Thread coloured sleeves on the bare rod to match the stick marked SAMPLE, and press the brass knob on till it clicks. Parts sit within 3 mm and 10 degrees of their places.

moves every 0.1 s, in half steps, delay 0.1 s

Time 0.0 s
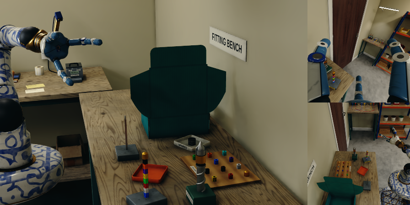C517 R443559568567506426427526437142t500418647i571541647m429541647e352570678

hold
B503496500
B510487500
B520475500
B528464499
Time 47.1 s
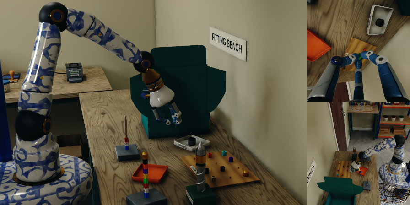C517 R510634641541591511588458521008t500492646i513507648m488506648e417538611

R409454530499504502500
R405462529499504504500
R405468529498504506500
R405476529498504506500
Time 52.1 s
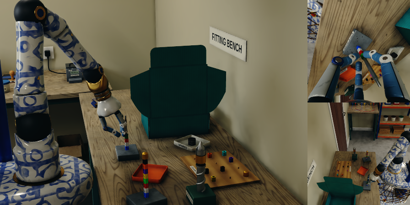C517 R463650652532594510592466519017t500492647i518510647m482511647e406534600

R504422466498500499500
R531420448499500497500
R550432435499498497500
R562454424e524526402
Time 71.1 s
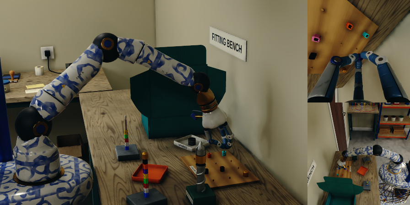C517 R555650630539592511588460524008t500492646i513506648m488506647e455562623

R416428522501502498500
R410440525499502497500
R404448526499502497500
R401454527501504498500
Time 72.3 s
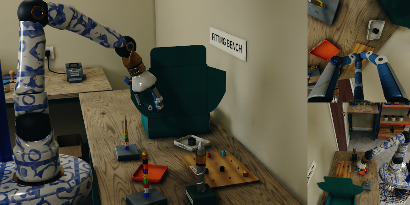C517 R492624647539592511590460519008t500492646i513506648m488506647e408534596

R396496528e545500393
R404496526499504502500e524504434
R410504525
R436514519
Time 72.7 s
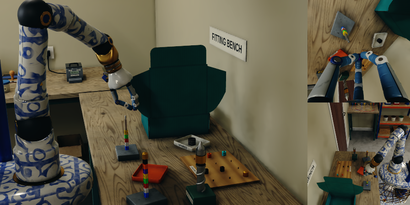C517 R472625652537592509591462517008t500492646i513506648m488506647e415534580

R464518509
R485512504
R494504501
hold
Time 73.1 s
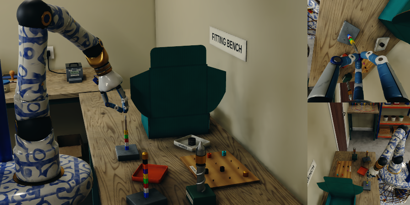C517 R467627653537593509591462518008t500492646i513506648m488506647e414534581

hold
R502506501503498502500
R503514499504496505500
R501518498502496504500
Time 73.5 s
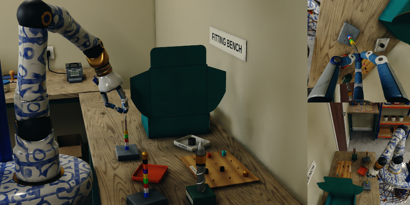C517 R467628654536593511591463518008t500492646i513506648m488506647e414534581

R500520500
R500520500
R500522500
R500526500
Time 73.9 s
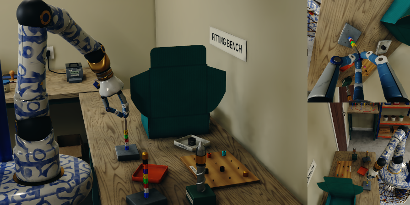C517 R467633654534593511591464519008t500492646i513506648m488506647e413534584

R500530500
R498540499
R500546500
R500538500
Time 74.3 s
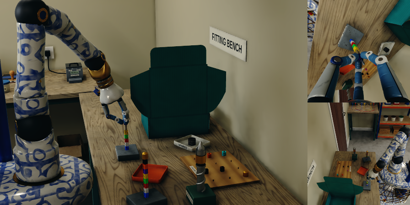C517 R467641654534593511591464519008t500492646i512506648m488506647e409533593

R500524500
R500510500
hold
hold
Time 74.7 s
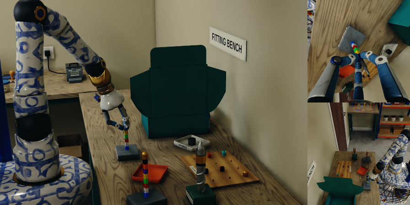C517 R467644654535593511591464519008t500492646i512506648m488506647e407534598

Rt500500501i503501500m497501500
hold
Ri502502500m498502500
Ri502502500m498502500
Ri503502500m497502500
hold
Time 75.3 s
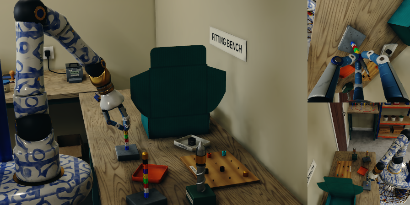C517 R467644654535593511591464519012t500492647i515508648m485508647e407534597

hold
hold
hold
R488496496
R476492493
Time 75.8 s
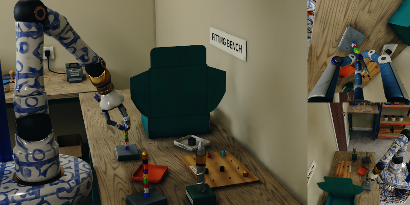C517 R467644654535593511591464519016t500492647i517509648m482509647e407534596

R468482490
R471470485i500501499m500501499e543502420
R493450471i501501499e553510398
R521438459e548518395
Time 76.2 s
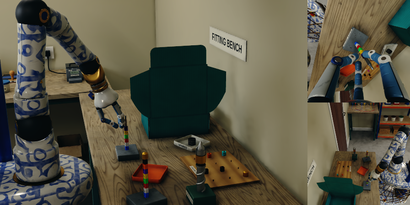C517 R461639651534593512591464519016t500492647i517509647m483509647e416534579

R556448454498498499500m499501500e533518423
R584470459e519510465
R600498467e512500511
R606518476498498499500e514496544
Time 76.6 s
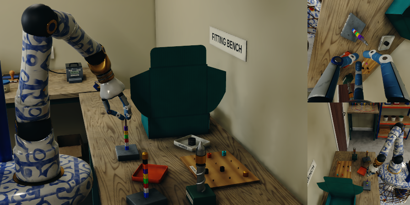C517 R474631642534593512591464520017t500492647i518510647m482510646e422537570

R608528485e532500552
R610532489498498496500e563514532
R611538491e589530508
R607542493499498494500e598542499
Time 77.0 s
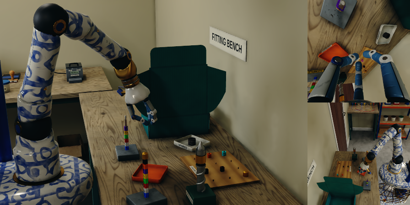C517 R494636639534593511591464522017t500492647i518510647m482510647e429538575

R605546495e594548497
R604546494e592554498
R605548495498498496500e593568489
R603548496e588574488
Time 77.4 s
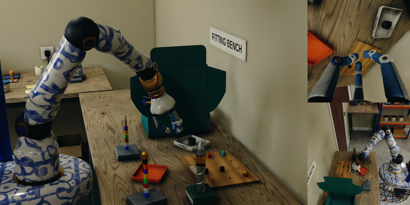C517 R518647638535593510590463523017t500492647i518510647m482510647e456552573

R594548497e580578487
R583544499e563570493
R562534499501498496500e542550500
R539520500e526534498
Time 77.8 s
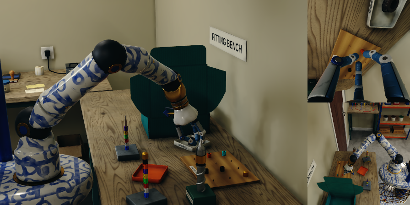C517 R537658638535593510590463524017t500492647i518510647m482510647e470567572

R518506498e512518496
R507502497e504506498
hold
hold
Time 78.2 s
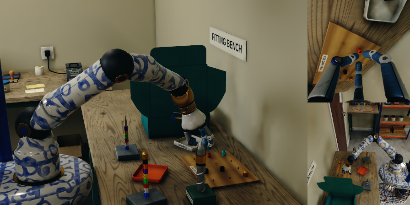C517 R540659638537592510589462525017t500492647i518510647m482510647e471569572

R502504501
R502510501
R506520502
R509528501501498498500e516526494
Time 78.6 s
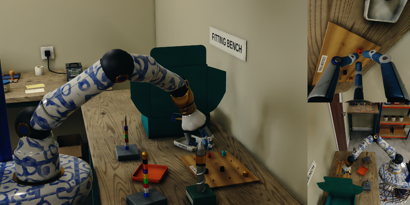C517 R541661638537592510589462525017t500492647i518510647m482510647e472571572

R511532502e520536489
R511530502e518532495
R508522503e513520502
R506514502
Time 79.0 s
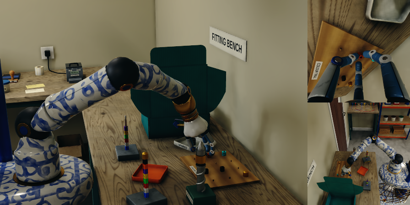C517 R543667638537592511589461525017t500492647i518510647m482510647e475576571

hold
Rt500499501
R500502500t500497502
Rt500496502
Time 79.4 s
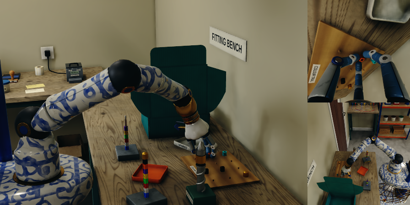C517 R543669638537592511588461525016t500494646i518510647m482510647e476577571

Rt500494503
Rt500493503i497499500m503499500
Rt500492503
Rt500491504
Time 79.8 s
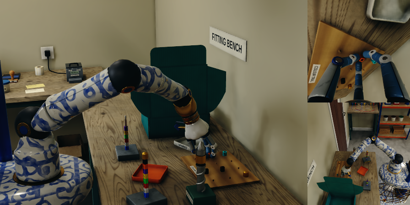C517 R543668638538592511588461525015t500493646i517510647m483510647e476577571

Ri497498500m503498500
hold
Ri498498500m502498500
Ri497498500m503498500
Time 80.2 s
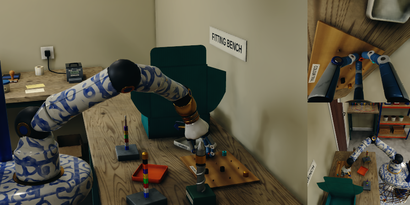C517 R543668638538592511588461525011t500492647i514508647m486508647e476577571

Ri497498500
Rt500493503i496498500m503499500
Rt500494503i496498499m503499500
Ri495498498
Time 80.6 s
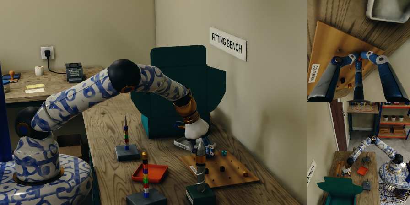C517 R543668638538592511588461525009t500492647i513507648m487507647e476577571

Rt500495502m504499499
Rt500496502
hold
Rt500497501m504499499
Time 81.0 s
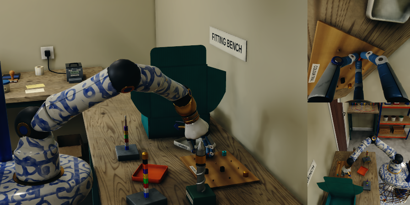C517 R543668638538592511588461526008t500492647i512506647m488507648e476577571

hold
hold
hold
hold
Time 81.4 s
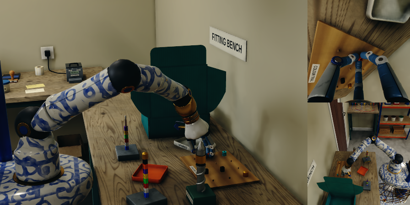C517 R543668638538592511588461525008t500492646i512506647m488507648e476577571

hold
hold
R500494500
R500480500
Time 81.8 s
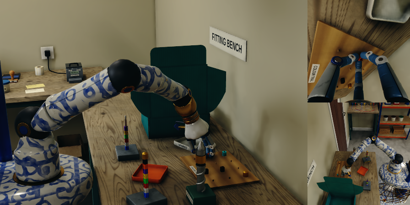C517 R543668638538592511588461525008t500492646i512506647m488507648e476577571

R496458502t500502500
R487438501t500503499
R472422505500502500500
R457414509
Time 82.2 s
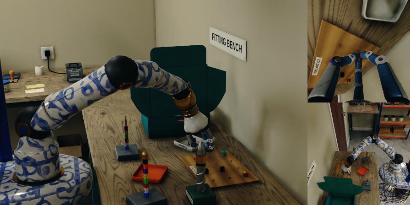C517 R542658639538592511588461525008t500492647i512506647m487507648e472570570

R440414512501502498500
R428422513501504496500
R418432516501504496500
R414442519501504498500
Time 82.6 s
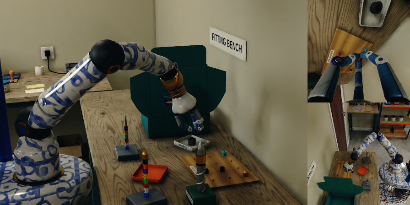C517 R529641641541591511588458523008t500492647i512506647m487507648e460557569

R409450520
R406454520502504501500
R400460521
R400466521499504504500
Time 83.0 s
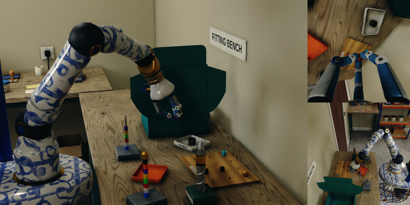C517 R509630645542590511588457520008t500492647i512506647m487507648e446546570

R400472521498504506500
R398476522500504507500e452476506
R395482522500502507500e459482503
R398488522500502507500e465486505
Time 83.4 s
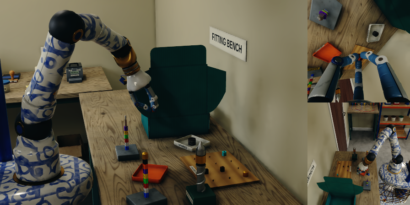C517 R488624649539591510590460518008t500492647i512506647m487507648e434540572

R406500520e473490508
R417508518499502504500e479492510
R443514512e488494511
R469516506
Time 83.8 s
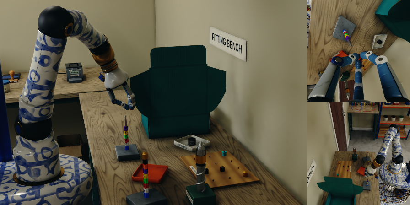C517 R469625653537592509591462517008t500492647i512506647m487507648e429538574

R489512502
hold
hold
hold
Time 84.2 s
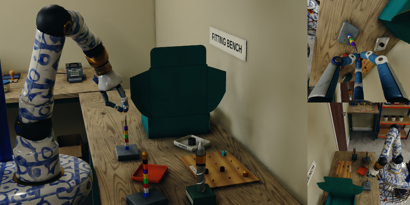C517 R467627654536593509591463517008t500492647i512506647m487507648e429538575

R500506500499504502500
R500514500496506502500
R500518500
R500518500
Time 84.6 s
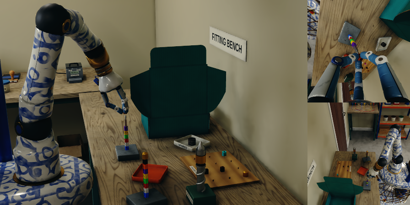C517 R467629654536593506592464515008t500492647i512506647m487507648e427537578

R499518497
R498518499
R500518500e498498513
R502520501e499498516
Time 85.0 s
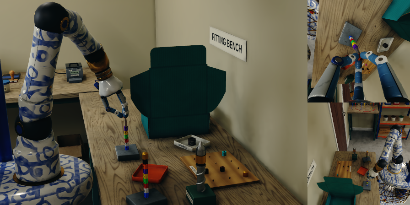C517 R467633653536593506592464515008t500492647i512506647m487507648e426536580

R500528500e496498519
R500532500e496498524
R500528500e498500520
R500520500
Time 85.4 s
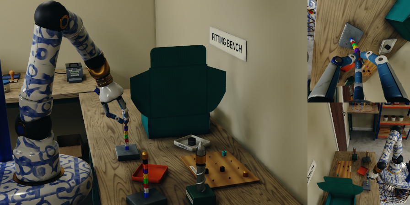C517 R467639654536593506592464515008t500492647i512506647m487506648e425536585

R500510500
hold
hold
Ri503501500m497501500
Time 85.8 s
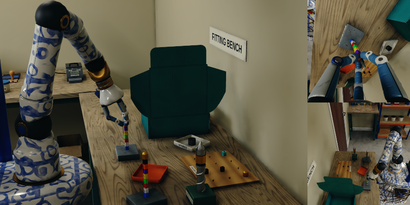C517 R467641654536593506592464515008t500492647i512506647m487506648e426536586

hold
Ri502502500m498502500
Ri502502500m498502500
Ri503502500m497502500
hold
